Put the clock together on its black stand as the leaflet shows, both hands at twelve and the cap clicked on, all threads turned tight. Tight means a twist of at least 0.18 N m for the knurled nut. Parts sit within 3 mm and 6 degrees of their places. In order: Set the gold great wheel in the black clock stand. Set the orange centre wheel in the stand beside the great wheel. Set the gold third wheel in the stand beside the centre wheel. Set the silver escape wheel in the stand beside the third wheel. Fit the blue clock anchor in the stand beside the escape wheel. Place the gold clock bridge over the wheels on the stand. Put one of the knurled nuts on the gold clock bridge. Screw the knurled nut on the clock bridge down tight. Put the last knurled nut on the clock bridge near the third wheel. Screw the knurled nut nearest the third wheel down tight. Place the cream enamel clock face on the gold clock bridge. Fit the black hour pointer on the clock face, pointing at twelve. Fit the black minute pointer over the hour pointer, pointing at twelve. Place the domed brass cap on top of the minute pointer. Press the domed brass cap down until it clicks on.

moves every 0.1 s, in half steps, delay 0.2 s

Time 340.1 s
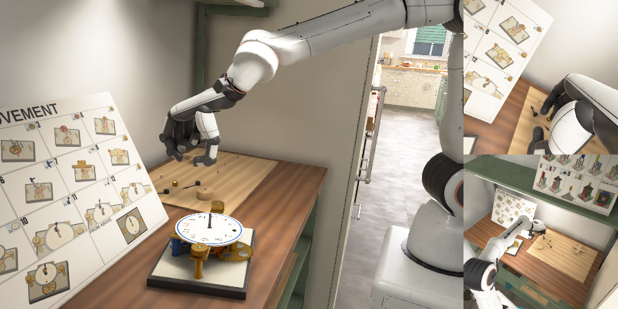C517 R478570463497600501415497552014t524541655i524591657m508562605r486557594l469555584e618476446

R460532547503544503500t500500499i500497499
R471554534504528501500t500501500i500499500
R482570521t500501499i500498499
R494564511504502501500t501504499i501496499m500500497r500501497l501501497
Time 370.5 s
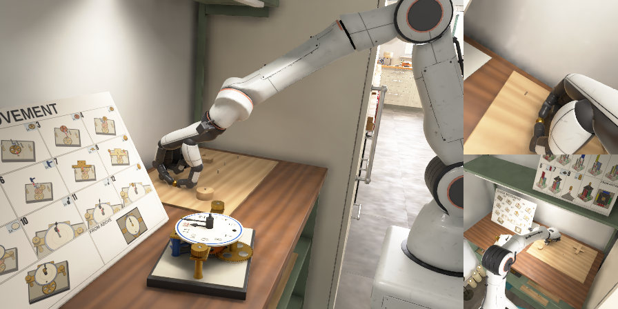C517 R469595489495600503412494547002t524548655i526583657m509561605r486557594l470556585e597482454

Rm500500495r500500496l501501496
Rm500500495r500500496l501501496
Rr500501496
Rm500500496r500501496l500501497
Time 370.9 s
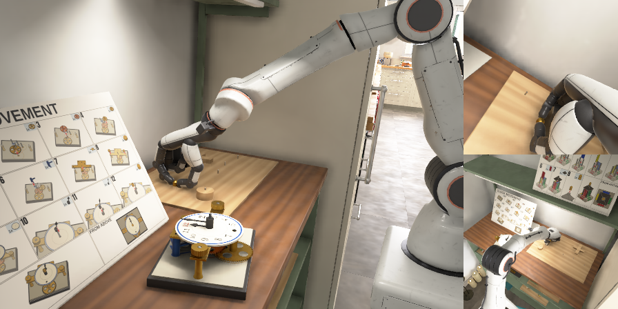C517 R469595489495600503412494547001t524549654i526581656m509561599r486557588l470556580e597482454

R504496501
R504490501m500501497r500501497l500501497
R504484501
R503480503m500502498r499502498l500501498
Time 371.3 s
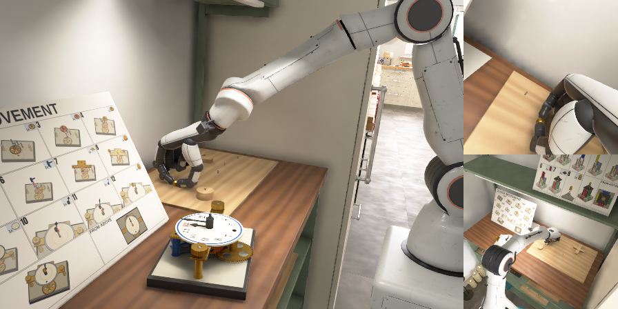C517 R469595489495600503412494547001t524549654i526581656m509561594r486557584l470558576e597482454

R501478503
R502480501
R504484501
hold
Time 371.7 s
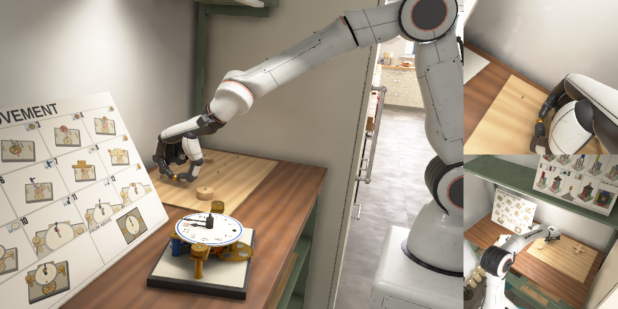C517 R469591489494600503412494547002t524549654i526581656m509563592r486559582l469559574e599481454

hold
hold
R508496490
R512492477
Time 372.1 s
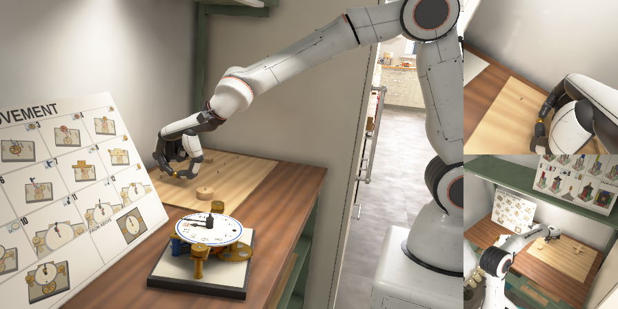C517 R469589489495600503412494547002t524549654i526581656m509563592r486559582l469559574e600481454

R520486454
R526480431
R533474408501498498500
R537472394
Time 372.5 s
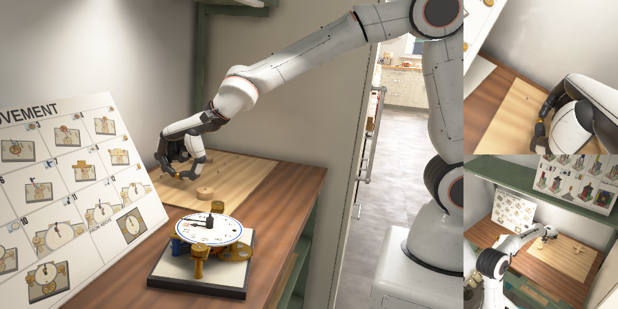C517 R472587481494600503412494547002t524549654i526581656m509563592r486559582l469559574e603479452

R538472391499500497500
R538472391
R539470389
R540470387
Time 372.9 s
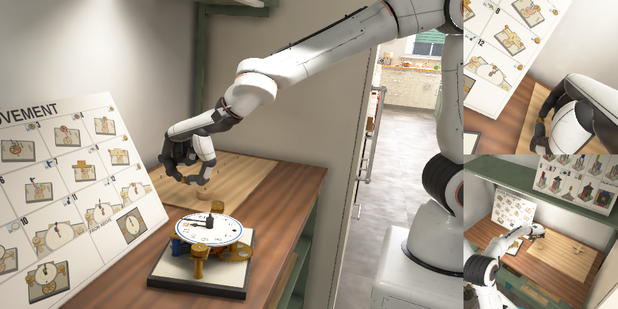C517 R479581458494600504412493547002t524549654i526581656m509563592r486559582l469559574e613476446

R540470387
R539472389498498495500
R539472389
R539474389
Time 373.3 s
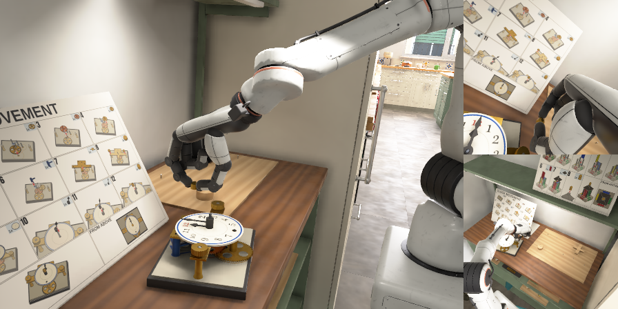C517 R487574434494600504412493547002t524549654i526581656m509563592r486559582l469559574e621475444

R537484401499500497500
R530500420
R519516447
R510524478
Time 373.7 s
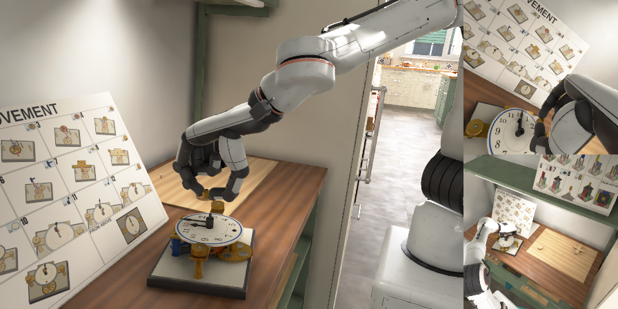C517 R494570412495600505412493547002t524549654i526581656m509563592r486559582l469559574e623475443

hold
R504506501
hold
hold
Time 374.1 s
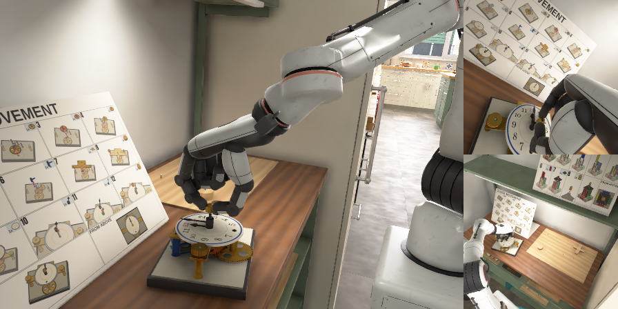C517 R495573407496600504412495547002t524549654i526581656m509563592r486559582l469559574e621475441

hold
hold
hold
R504498499
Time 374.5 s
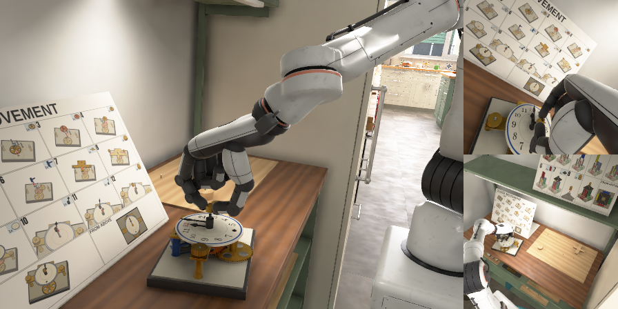C517 R496574407496600504412495547002t524549654i526581656m509563592r486559582l469559574e622475441

hold
hold
hold
R506502502
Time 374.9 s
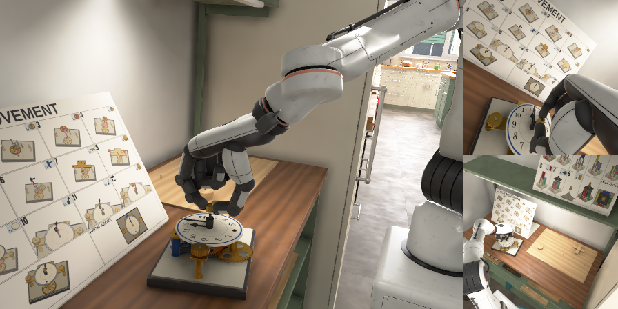C517 R496573407496600504412495547002t524549654i526581656m509563592r486559582l469559574e622475441

R508504503
hold
hold
hold
